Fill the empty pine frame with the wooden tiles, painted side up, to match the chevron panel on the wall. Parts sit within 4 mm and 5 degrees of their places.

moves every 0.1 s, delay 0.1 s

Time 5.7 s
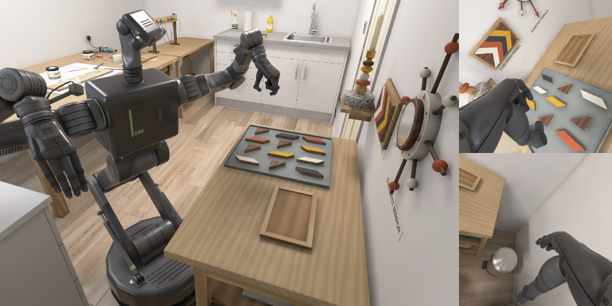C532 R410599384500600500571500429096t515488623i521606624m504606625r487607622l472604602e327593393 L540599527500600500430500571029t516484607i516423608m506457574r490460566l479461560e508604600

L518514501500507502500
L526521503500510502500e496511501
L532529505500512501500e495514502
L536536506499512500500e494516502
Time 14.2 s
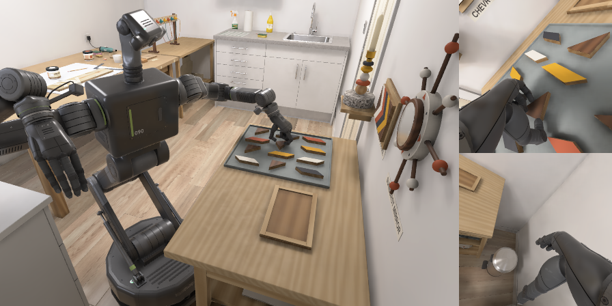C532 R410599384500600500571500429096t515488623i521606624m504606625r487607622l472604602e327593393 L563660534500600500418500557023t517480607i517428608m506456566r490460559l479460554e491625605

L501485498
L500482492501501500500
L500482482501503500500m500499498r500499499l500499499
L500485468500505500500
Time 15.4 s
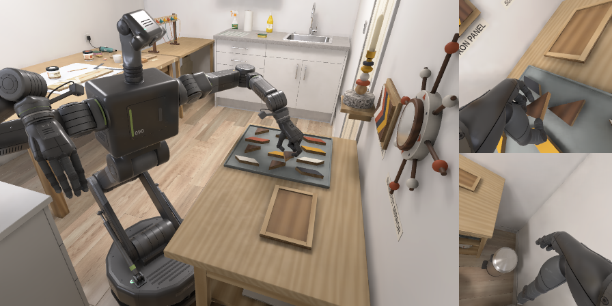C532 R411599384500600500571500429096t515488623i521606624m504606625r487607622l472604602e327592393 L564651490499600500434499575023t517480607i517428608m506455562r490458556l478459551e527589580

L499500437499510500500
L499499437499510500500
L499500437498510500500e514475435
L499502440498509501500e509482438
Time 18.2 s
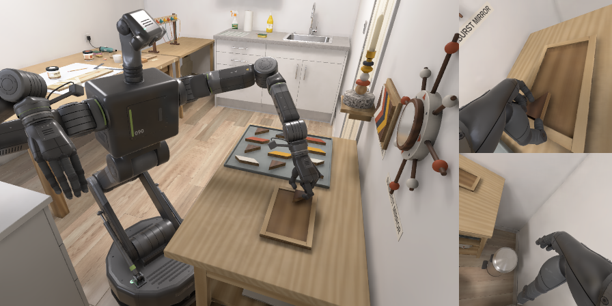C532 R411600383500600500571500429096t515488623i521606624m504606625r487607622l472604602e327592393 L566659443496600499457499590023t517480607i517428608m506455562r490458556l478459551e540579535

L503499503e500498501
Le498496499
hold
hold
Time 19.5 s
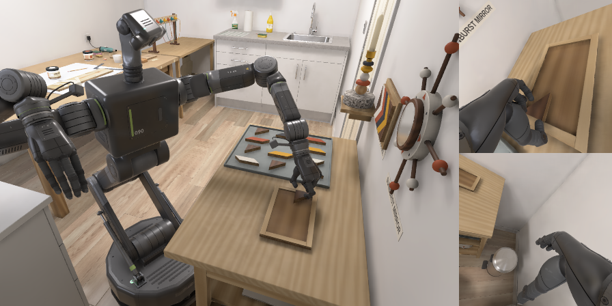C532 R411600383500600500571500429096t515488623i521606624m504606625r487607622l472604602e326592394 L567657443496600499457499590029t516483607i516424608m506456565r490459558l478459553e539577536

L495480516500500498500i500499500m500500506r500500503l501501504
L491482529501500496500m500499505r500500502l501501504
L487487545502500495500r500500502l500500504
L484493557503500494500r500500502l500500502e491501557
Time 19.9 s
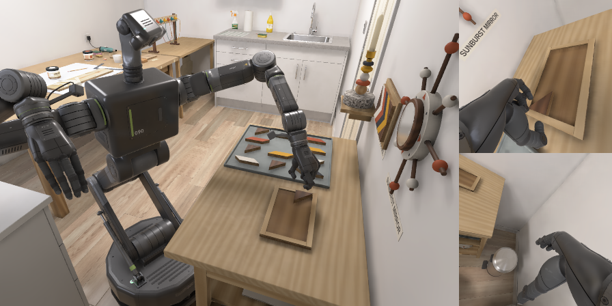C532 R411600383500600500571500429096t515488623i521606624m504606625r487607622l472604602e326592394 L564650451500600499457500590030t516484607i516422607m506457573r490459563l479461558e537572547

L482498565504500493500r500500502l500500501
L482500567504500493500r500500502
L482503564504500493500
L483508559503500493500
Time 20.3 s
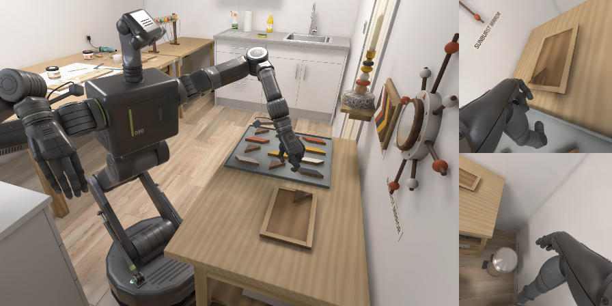C532 R411600383500600500571500429096t515488623i521606624m504606625r487607622l472604602e326592394 L557649476509600504457500590030t516484607i516422607m506456574r491459565l479461559e529580574

L486513546503500495500
L491518532503500497500
L496520516
L499520507
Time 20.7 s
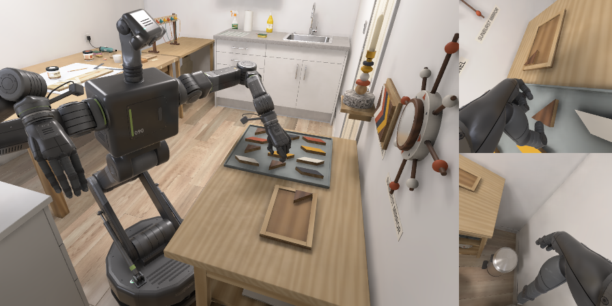C532 R410599384500600500571500429096t515488623i521606624m504606625r487607622l472604602e326592394 L551654492515599507456501590030t516484607i516422607m506456574r491459566l479461559e521597588

L500515501
L500511500
hold
hold
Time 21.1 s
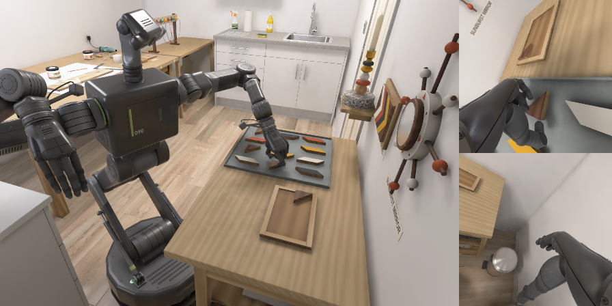C532 R410599384500600500571500429096t515488623i521606624m504606625r487607622l472604602e326592394 L551660493515599508457500590030t516484607i516422607m506456574r491459566l479461559e522597587

hold
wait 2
L501500499
L501500498
hold
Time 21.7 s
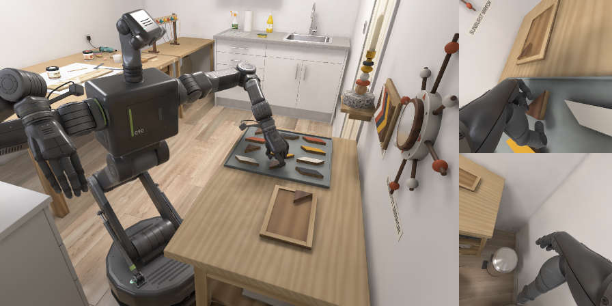C532 R410599384500600500571500429096t515488623i521606624m504606625r487607622l472604602e326592393 L551660493515599508457500590030t516484607i516422607m506456574r491459566l479461559e522596587

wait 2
Lt500498499i500503500
Lt501495499i501505500
L500500501
Lt501496500i501505500
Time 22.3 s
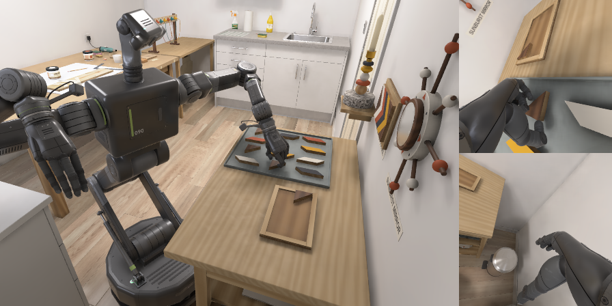C532 R410599384500600500571500429096t515488623i521606624m504606625r487607622l472604602e326592394 L551660493515599508457500590025t516481606i517426607m506456574r491459566l479461559e522596587

Lt500497500i500505500
Lt500501500i499500500
Lt500499499i500502499m500500499
Lt500496499i501504498m500500497r500500497l501500497
L500499500
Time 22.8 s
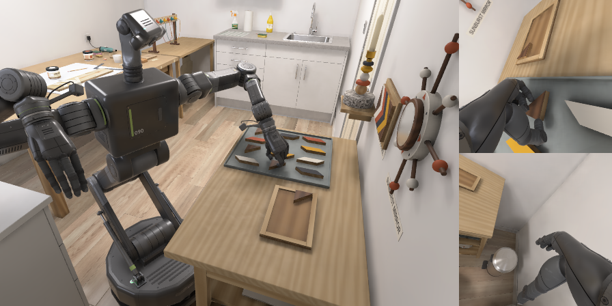C532 R410599384500600500571500429096t515488623i521606624m504606625r487607622l472604602e326592394 L551660493515599508457500590023t517480606i517428607m506456573r491459565l479461559e522596587

L500496500t500495499i501506499m500500497
L500491499m500500497r499500497l500500498
L500486498500501499500m500500497l500500498
L500482497500503499500m500500497r500500497l500499498
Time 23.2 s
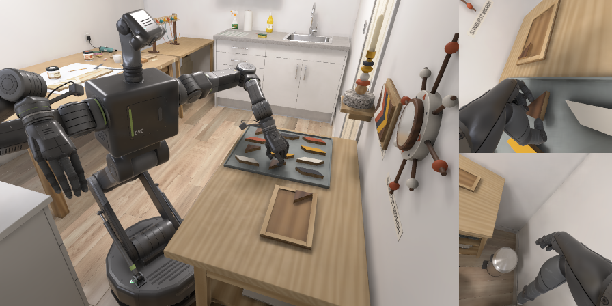C532 R410599384500600500571500429096t515488623i521606624m504606625r487607622l472604602e326592394 L551658493515599508457500590023t517480607i517428608m506456569r490460561l479461556e522597587

L501482491500508500500m500500497r500499497l501499498
L502484485500514501500
L502489478500520501500m500500497r500499497l500499498
L502494475500523501500e513472477
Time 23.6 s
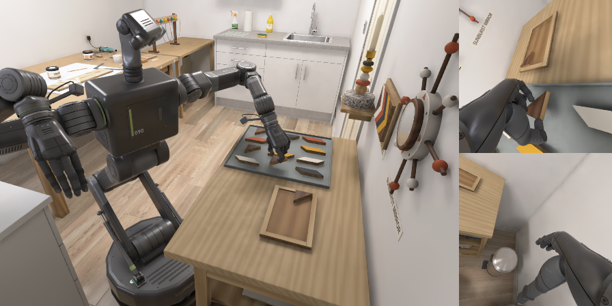C532 R410599384500600500571500429096t515488623i521606624m504606625r487607622l472604602e326592394 L552652489516599506469500595023t517480607i517428608m506456566r490459558l479460553e524591584

L502497473500525501500e514473473
L503498474500525501500m500499498r499499499l500499499
L503497474499524500500
L503499475499523500500
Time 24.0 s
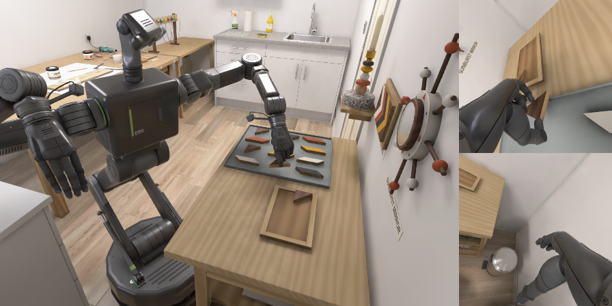C532 R411599384500600500571500429096t515488623i521606624m504606625r487607622l472604602e326592394 L553651478516599501502499600023t517480607i517428608m506455563r490458556l478458551e530581572

L502499475499524501500
L502499474500525501500
L502499471500528501500
L503500468500530500500
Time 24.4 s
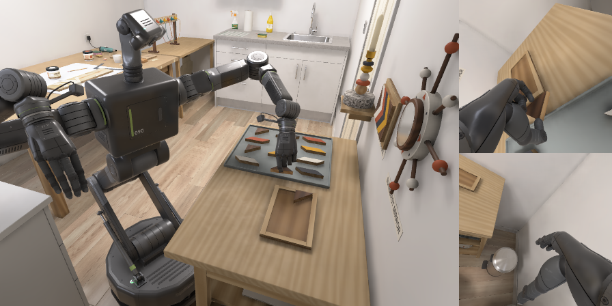C532 R411600384500600500571500429096t515488623i521606624m504606625r487607622l472604602e326592394 L555651468514599495535499594023t517480607i517428608m506455562r490458556l478458551e536580559

L503501464500533501500
L503502462500535501500e509506435
L503503463500535501500e503503431
L503504466500532500500e496497428
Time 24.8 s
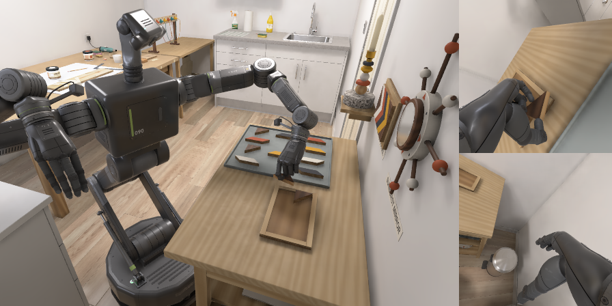C532 R411600383500600500571500429096t515488623i521606624m504606625r487607622l472604602e327592393 L556652453509599490572500569023t517480607i517428608m506455562r490458556l478458551e540582535

L502505475500524500500e492496441
L502504485499515499500e492495460
L502504495499507499500t500496499i500504499r500499499e495497480
Lt500497500e498498491
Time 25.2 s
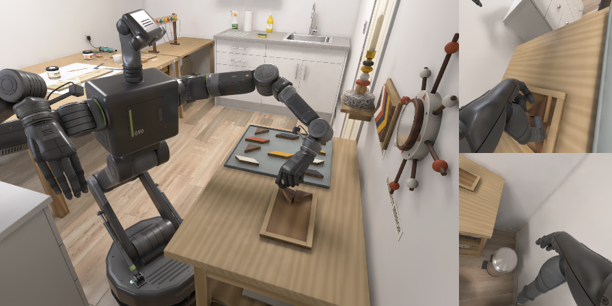C532 R411600383500600500571500429096t515488623i521606624m504606625r487607622l472604602e327593393 L557654444506599488590500544016t517475605i518434606m506455562r490458556l478458551e538581517

L501501501t500499501i500503501m500501512r501502510l501503508
L500500501t501498501i500503502
Lt501497501i500503502
Lt501496500i501505500l500500502
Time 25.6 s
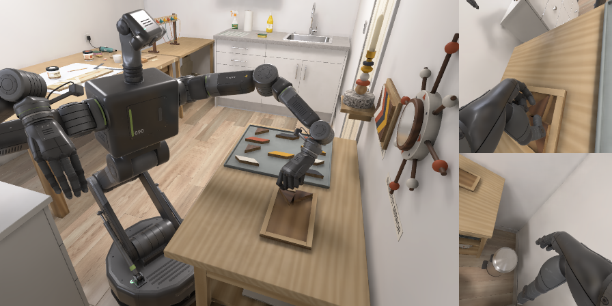C532 R411600383500600500571500429096t515488623i521606624m504606625r487607622l472604602e326592393 L557655444506599488590500544010t517472606i518437608m506457573r491460565l479461558e538581516

Lt500496500i501505500
Lt500496500i501505500
Lt500497500i500505500
Lt500497500i500505500
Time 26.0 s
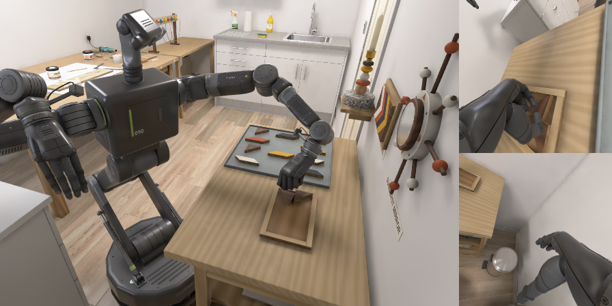C532 R411600383500600500571500429096t515488623i521606624m504606625r487607622l472604602e327592393 L557655444506599488590500544003t518467607i519443608m506456574r491460566l479461559e538581516

Lt500497500i501505500
Lt500499500i500501500
L499499501500499500500t500505500i499490499
L499499500500497500500
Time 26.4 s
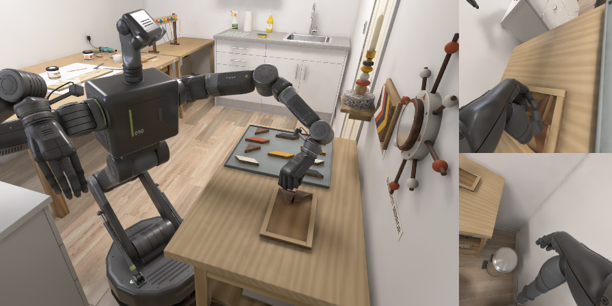C532 R411600383500600500571500429096t515488623i521606624m504606625r487607622l472604602e327592393 L557655444506599488590500544000t518465607i519447608m506456574r491460566l479461559e538580517

L498499499501491500500t500504500e502500508
L497498498501483501500e505503517
L495498497502475502500e505502524
L495498496502468502500e504497524
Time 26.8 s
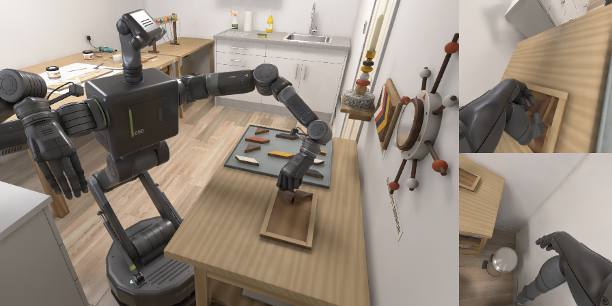C532 R411600383500600500571500429096t515488623i521606624m504606625r487607622l472604602e326592393 L557655443507599490582500558008t518469606i518437607m506456574r491460566l479461559e539581522

L494498494502464502500e502492521
L494498494501464502500e500487519
L494498494501465503500e496482512
L494498495501466503500e495480507
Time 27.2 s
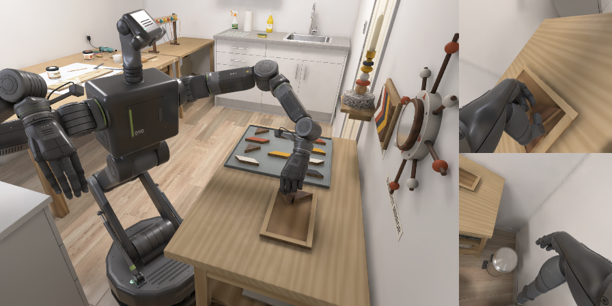C532 R411600383500600500571500429096t515488623i521606624m504606625r487607622l472604602e327592393 L555654440507600496546500589008t518470606i518437607m506456574r491460566l479461559e539576529

L495499495501469503500e494480499
L496497494500471502500e492477495
L496500496500473502500e489474488
L495501497500474502500e485470482
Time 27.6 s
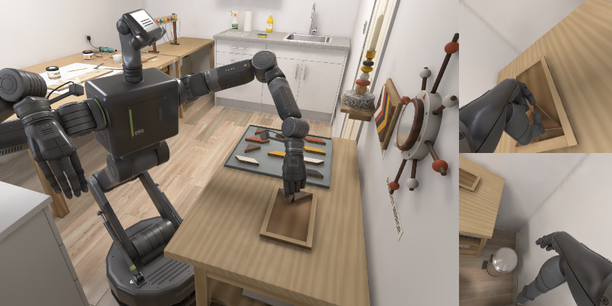C532 R411600383500600500571500429096t515488623i521606624m504606625r487607622l472604602e326592393 L553654438505600500506500600008t518470606i518437607m506456574r491460566l479461559e536568527

L496500497500476502500e485473482
L497501497500478502500e491486487
L497502498499480502500e498498495
L498504498499482502500e501503497
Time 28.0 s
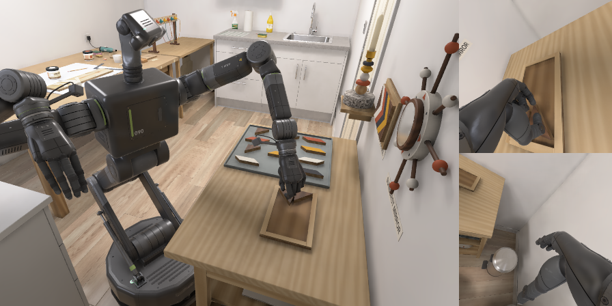C532 R410600383500600500571500429096t515488623i521606624m504606625r487607622l472604602e327592393 L551655437502600501475500597008t518470606i518437608m506456574r491460566l479461559e532561522

L499508498499484502500e502506496
L499512499500488501500e504511495
L499513499e505512498
L500511500500497500500e506513501
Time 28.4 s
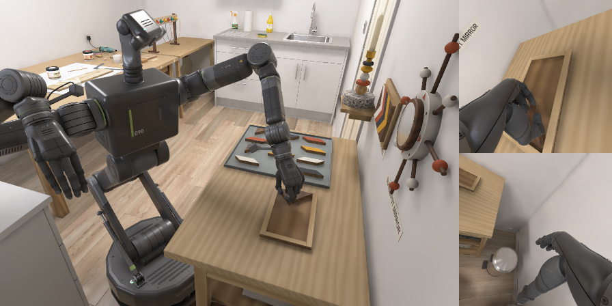C532 R410600383500600500571500429096t515488623i521606624m504606625r487607622l472604602e327592393 L550659436500600500457500590008t518470606i518437608m506456574r491460566l479461559e534565521

L501508501499499500500e506512504
L501505503e506512506
L502501504e505509508
L504500506e504507508
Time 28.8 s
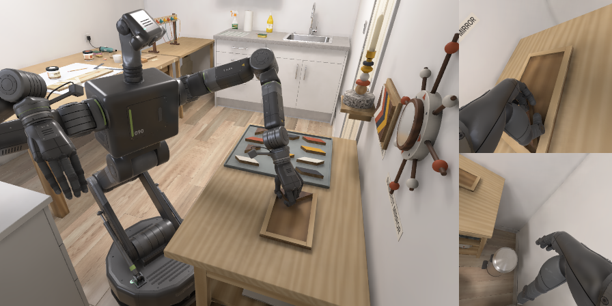C532 R411600383500600500571500429096t515488623i521606624m504606625r487607622l472604602e327592393 L550662436500600500456500590008t518470606i518437608m506456574r491460566l479461559e536569523

L505498507e504506511
L505499507e503504510
L505499507e502503507
L505499506
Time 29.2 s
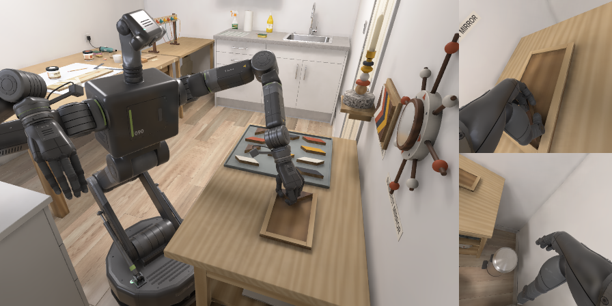C532 R411600383500600500571500429096t515488623i521606624m504606625r487607622l472604602e327592393 L552662438500600500456500590008t518470606i518437608m506456574r491460566l479461559e537571526

L504500506
L503499505
L503499505
L503499504
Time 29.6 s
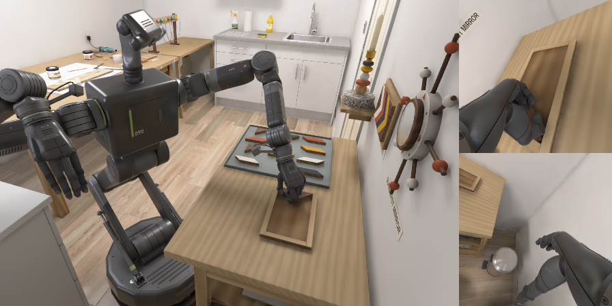C532 R410600383500600500571500429096t515488623i521606624m504606625r487607622l472604602e327593393 L554662440500600500456500590008t518470607i518437607m506456574r491460566l479461559e537571528

Lt499500500
L500499501
L498498500
hold
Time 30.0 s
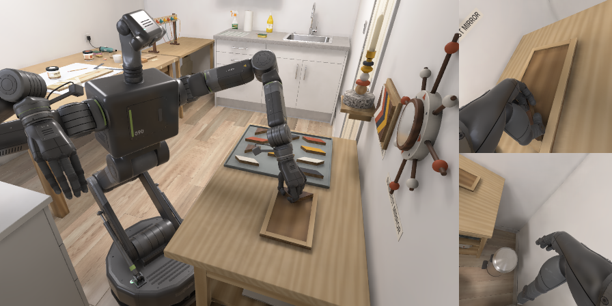C532 R410600383500600500571500429096t515488623i521606624m504606625r487607622l472604602e327593393 L554662441500600500456500590008t518470607i518437607m506456574r491460566l479461559e537571528

hold
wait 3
L499498502
hold
hold
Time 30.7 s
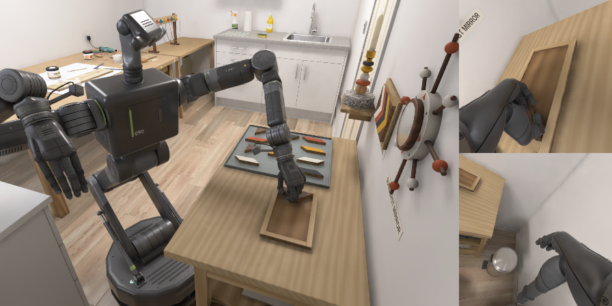C532 R411600383500600500571500429096t515488623i521606624m504606625r487607622l472604602e327593393 L554661441500600500456500590008t517470606i518437607m506456574r491460566l479461559e537570529

hold
L500488501t500503500i499497500
L500473501t500508500i499491500
L499454502t500508500
L498443504500501500500
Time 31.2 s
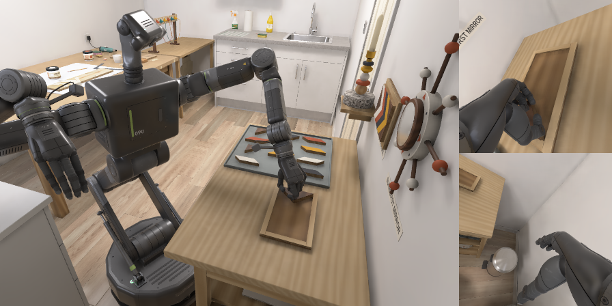C532 R411600383500600500571500429096t515488623i521606624m504606625r487607622l472604602e327593393 L554655441500600500456500590017t517475606i517431608m506456574r491460566l479461559e535566531

L494439511500504500500
L490446520500508500500
L484463532500512500500
L481481539501515500500t499500500
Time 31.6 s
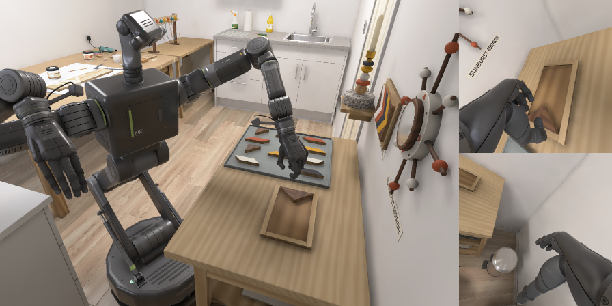C532 R410600383500600500571500429096t515488623i521606624m504606625r487607622l472604602e327593393 L551633446500600499463501593021t517478606i517428608m506456574r491460566l479461559e532560545

L479494544501516500500
L479499544500517501500
L480502539500515501500
L483502532500513501500
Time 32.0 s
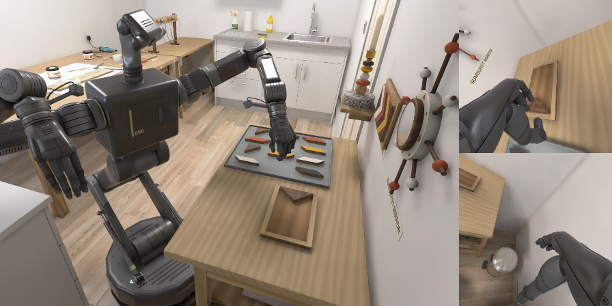C532 R410600383500600500571500429096t515488623i521606624m504606625r487607622l472604602e327593393 L542630462500600499484501599021t516478606i517428608m506456574r491460566l479461559e530569565

L489502521501508500500
L495501511501504500500
L498500504501502500500
hold
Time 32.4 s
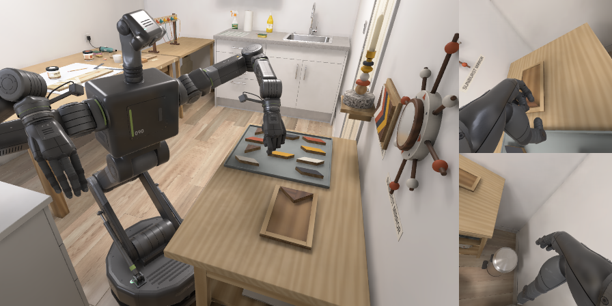C532 R410599384500600500571500429096t515488623i521606624m504606625r487607622l472604602e327593393 L537631469500600500494500600021t516478606i517428608m506456574r491460566l479461559e529573571

hold
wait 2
L500500501
hold
L501499503
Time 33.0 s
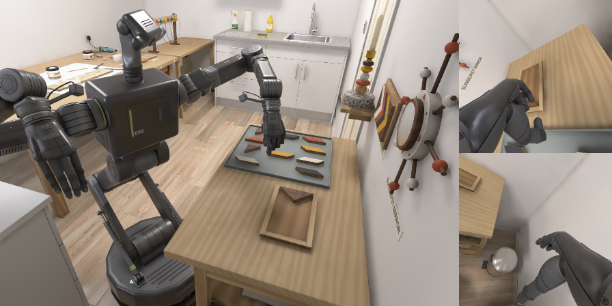C532 R410600383500600500571500429096t515488623i521606624m504606625r487607622l472604602e327593393 L537631470500600500494500600021t516478606i517428608m506456574r491460566l479461559e529573571

L502498505501500499500
L503498508e497499506
L504497510501500498500e496498506
L504497512501499498500e494497509
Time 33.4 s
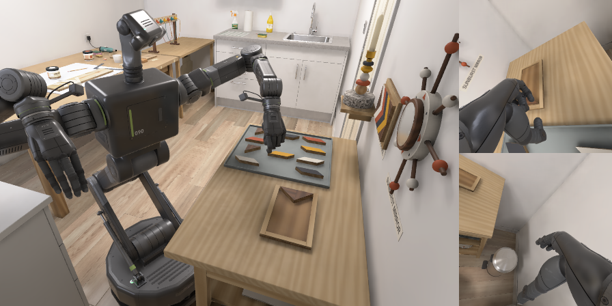C532 R410599383500600500571500429096t515488623i521606624m504606625r487607622l472604602e327592393 L538630473501600501494499600021t516478606i517428608m506456574r491460566l479461559e528573573

L504497514502499498500e494498509
L504497515502500499500e493497511
L504496517502500499500e492497512
L503497519502500498500e491499513
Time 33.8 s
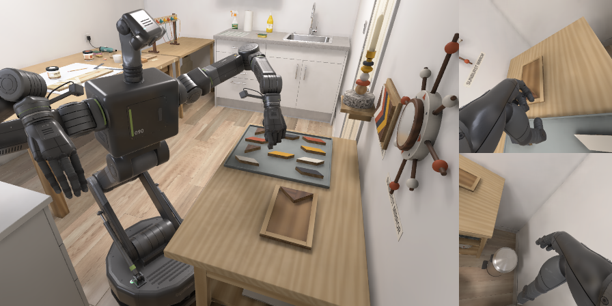C532 R410599383500600500571500429096t515488623i521606624m504606625r487607622l472604602e326592394 L540629479503600503493497600021t516478606i517428608m506456574r491460566l479461559e525572577

L502497519502500498500e491501513
L502497519502501499500e491502514
L501497519e490501514
L499498519501502500500e490503515
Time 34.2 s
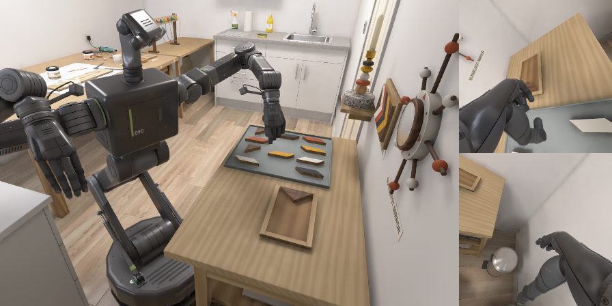C532 R410599384500600500571500429096t515488623i521606624m504606625r487607622l472604602e327592393 L540628486505600505494495600021t516478606i517428608m506456574r491460566l479461559e521573583

L498499518501502500500e491505513
L496500517501502500500e491506513
L495501515501503501500e492508513
L493501514500504501500e493511511
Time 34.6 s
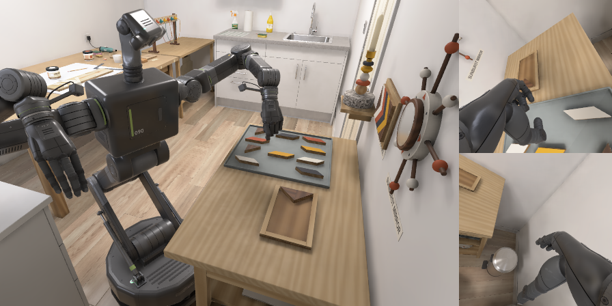C532 R410600384500600500571500429096t515488623i521606624m504606625r487607622l472604602e326592393 L539628493505600506497494600021t516478606i517428608m506456574r491460566l479461559e517576589

L492501512500504502500e494512511
L491501510500505502500e495512510
L490502508499506502500e496514508
L489503506499507502500e497514507
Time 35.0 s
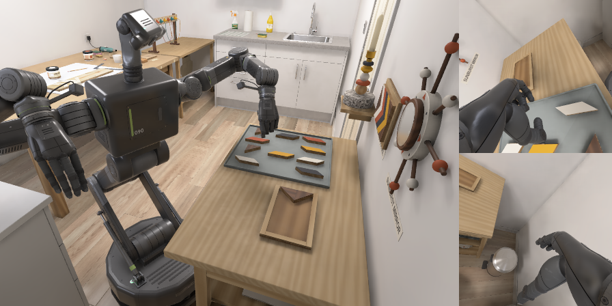C532 R410599384500600500571500429096t515488623i521606624m504606625r487607622l472604602e326592394 L535629497503600504504495600021t516478606i517428608m506456574r491460566l479461559e514581593

L488502505499507502500e498514505
L488502503499507502500e499513504
L488502502499507501500e500513502
L488502501499507501500e501512500
